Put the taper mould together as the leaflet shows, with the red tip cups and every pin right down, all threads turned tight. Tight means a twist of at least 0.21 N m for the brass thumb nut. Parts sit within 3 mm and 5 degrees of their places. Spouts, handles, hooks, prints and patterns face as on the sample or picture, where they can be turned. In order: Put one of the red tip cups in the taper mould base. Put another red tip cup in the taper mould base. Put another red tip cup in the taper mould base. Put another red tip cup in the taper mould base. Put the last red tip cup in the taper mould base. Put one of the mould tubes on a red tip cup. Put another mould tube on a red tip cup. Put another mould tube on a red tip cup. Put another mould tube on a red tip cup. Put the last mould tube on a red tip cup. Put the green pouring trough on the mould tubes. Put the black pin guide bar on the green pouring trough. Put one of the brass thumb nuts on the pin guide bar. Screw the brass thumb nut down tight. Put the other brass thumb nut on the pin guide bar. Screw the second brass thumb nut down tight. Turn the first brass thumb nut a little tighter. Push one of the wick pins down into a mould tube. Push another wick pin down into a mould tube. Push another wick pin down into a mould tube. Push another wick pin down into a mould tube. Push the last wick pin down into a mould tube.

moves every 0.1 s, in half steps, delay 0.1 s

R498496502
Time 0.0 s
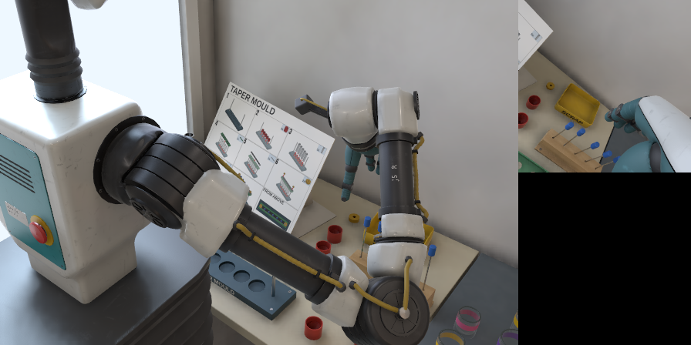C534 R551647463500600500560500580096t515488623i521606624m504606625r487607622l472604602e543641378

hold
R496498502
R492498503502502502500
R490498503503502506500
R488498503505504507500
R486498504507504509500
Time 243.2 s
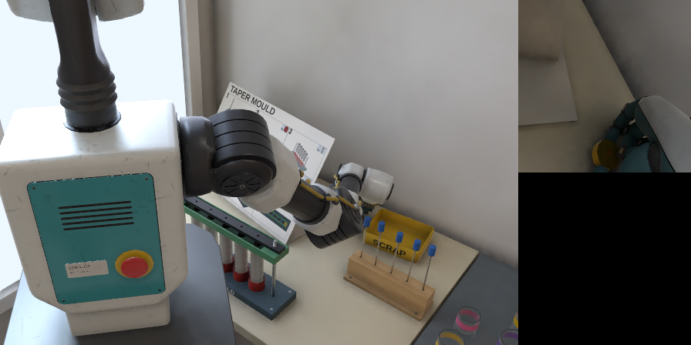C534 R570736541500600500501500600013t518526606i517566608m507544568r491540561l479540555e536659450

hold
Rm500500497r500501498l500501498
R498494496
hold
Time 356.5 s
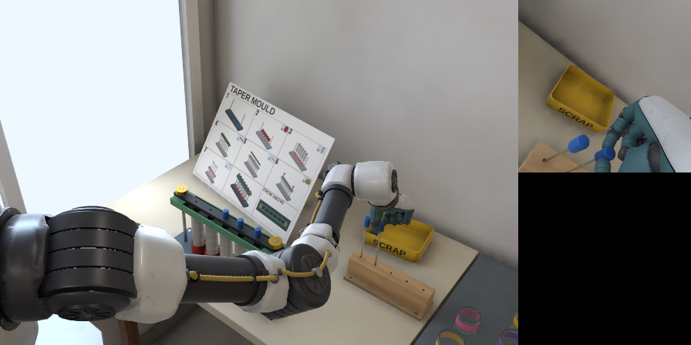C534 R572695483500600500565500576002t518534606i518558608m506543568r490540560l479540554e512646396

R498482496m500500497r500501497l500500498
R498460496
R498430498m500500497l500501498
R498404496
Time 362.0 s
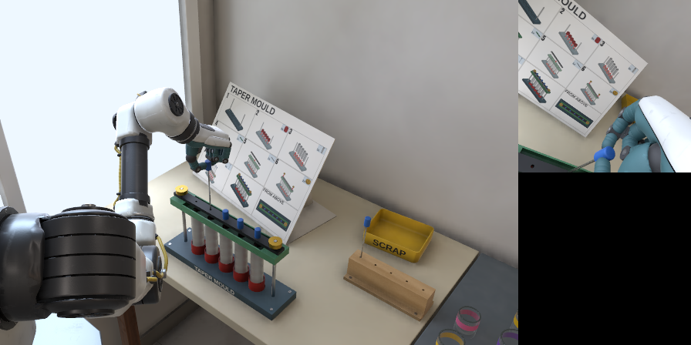C534 R476670498503600504577495564002t518534606i518558608m506545564r490543556l478542551e450663410

R500588496t501508496i502490494
R500572496
R500550498r499500500
R498534498
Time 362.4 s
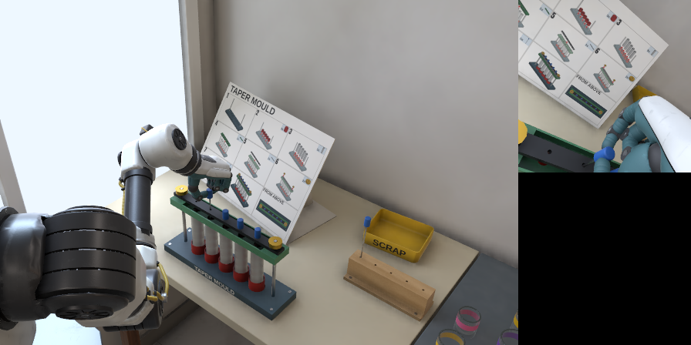C534 R476686498503600505577494564002t518534606i518558608m506545562r490543555l478542550e450668404

R498520498
R498516498
R498514498
R498514498
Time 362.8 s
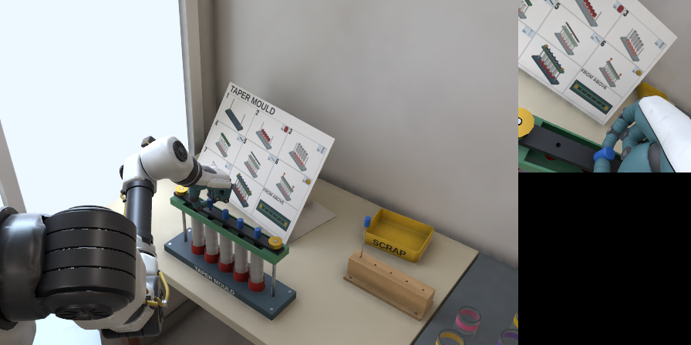C534 R476691498503600505577494564002t518534606i518558608m506545562r489543555l478542550e451669403

R498514498
R498514496t500509496m500500501
R498514496t501511495i503488493
Rt501513494i503486492
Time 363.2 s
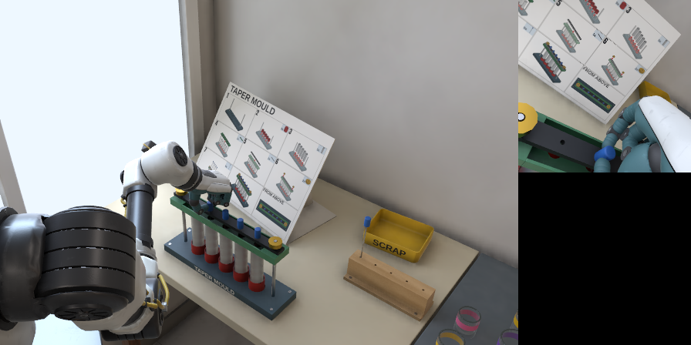C534 R476694498503600506577494564002t518534606i519558608m506545562r489543555l478542550e451669402

Rt502515492i501484490
Rt503517491i498483489
Rt504519490i503481487
Rt504519489
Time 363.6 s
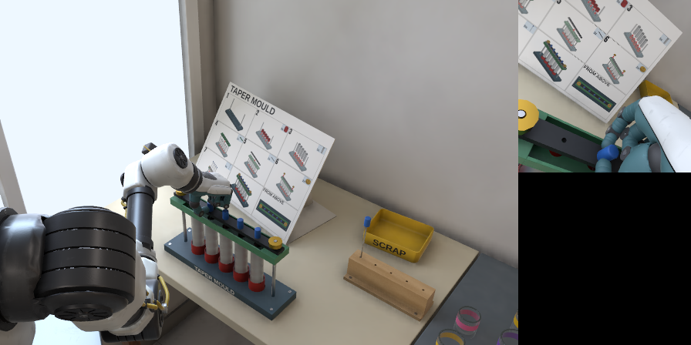C534 R476694498503600506577494564002t517534606i519558608m506545563r489543555l478542550e451669402

hold
R498500498
Rt503513494i503487492
R498498498t501503499i501496499
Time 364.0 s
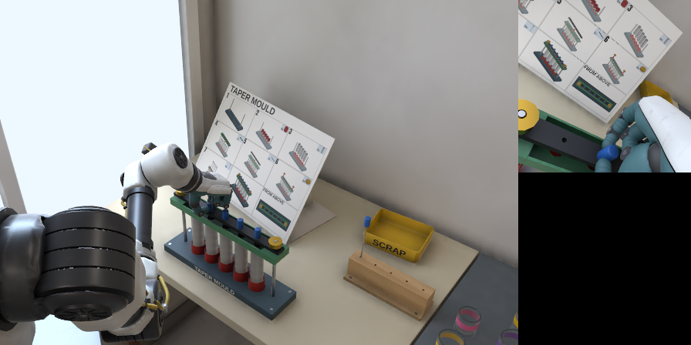C534 R476694498503600505577494564002t517534606i518558608m506545563r489543555l478542550e451669402

Rt500498500i500501500
Rt500496500i500504500
R498498498t499495501i499505500
hold
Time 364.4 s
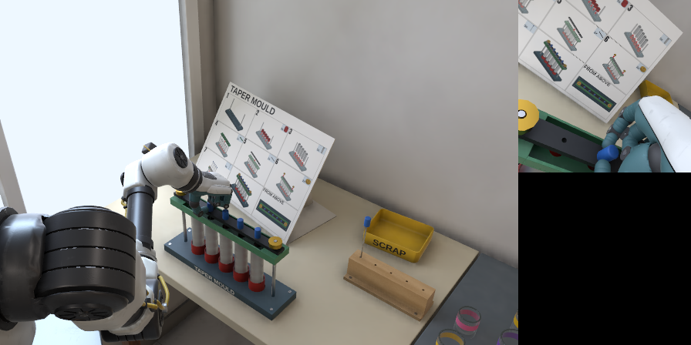C534 R476694498503600505577494564006t517531606i518560608m506545563r489543555l478542550e451669402

Rt500498500
hold
R502480498t501501500i500501500m500499505r500499502l500499501
R506458497t500499500i500504499
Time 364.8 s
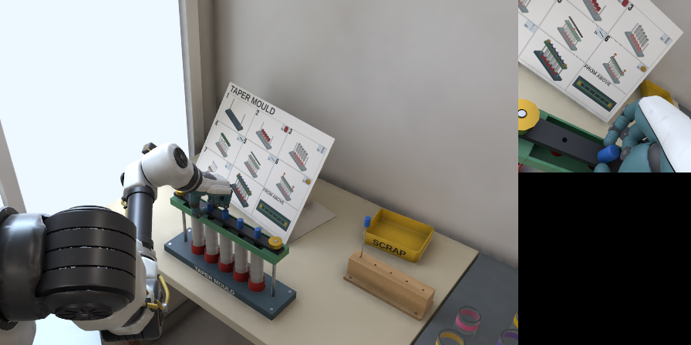C534 R476694498503600505577494564010t517529606i518563608m506545563r489543555l478542550e451669402

R532438494500496500500t500497500i500505499m500500506r500498506l501498505
R565434489498492500500m500500506r500499504l501499503
R595438485498490500500m500500505r501497504l501499506
R607442484498488502500m500499504r501498504
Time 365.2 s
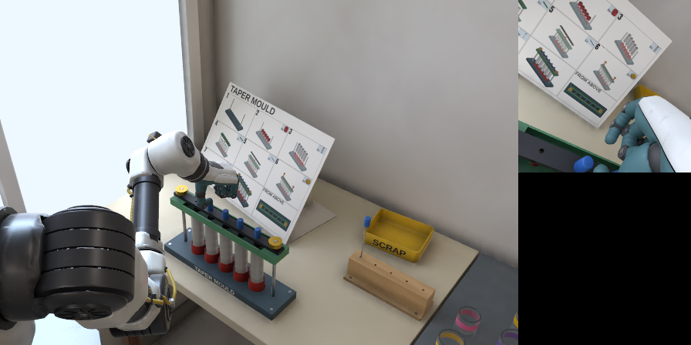C534 R485684497503600504575495566014t517526606i518568607m506544571r490541561l478540555e460668404

R611454483498486502500l501499504
R615464483498486500500m500500501r500500502l500500502
R615478483498488500500l500500501
R619486484498488500500r500501501
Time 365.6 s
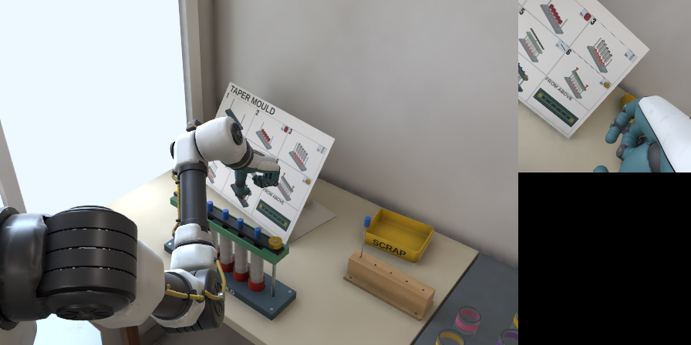C534 R506677494502600503569497573014t517526606i518568607m506543574r491539565l479539559e482664402

R621494484498488500500
R621496482498488500500
R619502482500486500500r499501501
R617506483500486500500
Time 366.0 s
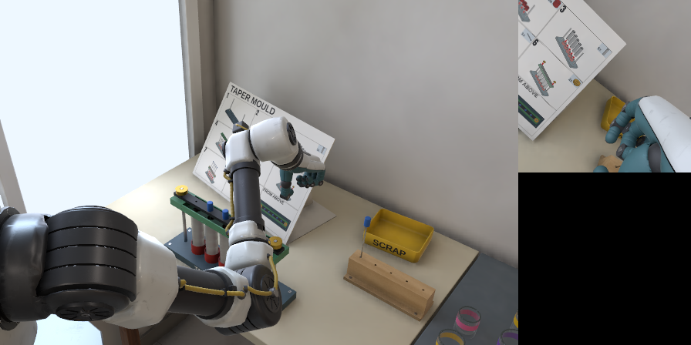C534 R530676492501600502562498578014t517526606i518568607m506544574r491540565l479539559e503655396

R613518483500488500500
R611526483498488500500
R599534487500488500500
R585536488500490500500
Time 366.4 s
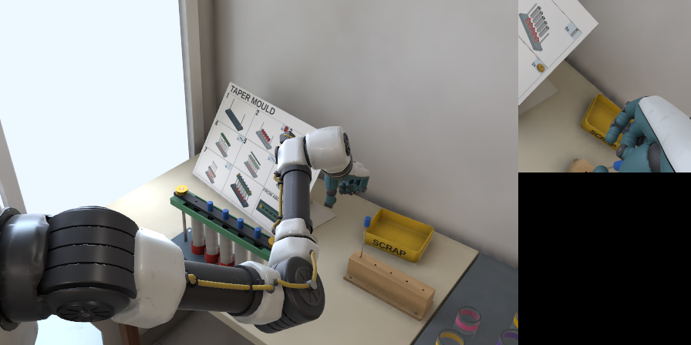C534 R552681489500600500555500583014t517526606i518568607m506544574r490540566l479539559e512648393

R565532491500492498500
R545524491
R523512493500496498500
R507504495
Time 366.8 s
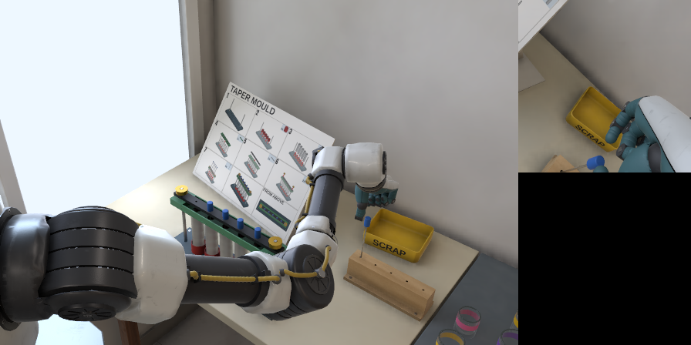C534 R564687488500600500551500586014t517526606i518568607m506544574r490540566l479539559e513645395

hold
R498496498
hold
hold
